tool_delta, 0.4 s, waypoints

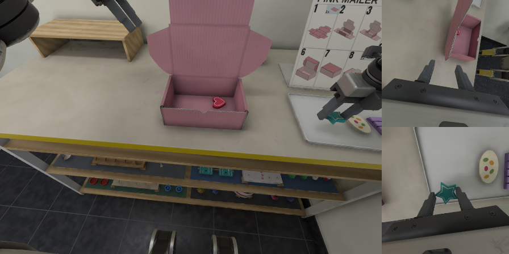R 388 303 296, 1 99 14, 100 0 -7, 49. L -159 146 498, 56 82 -10, -6 -9 -99, 50. Base. Head 5 50. Camera 371, 0 77 64, 100 0 0

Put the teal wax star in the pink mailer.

R518427443500500500498 L500500500 B500500500 E501499
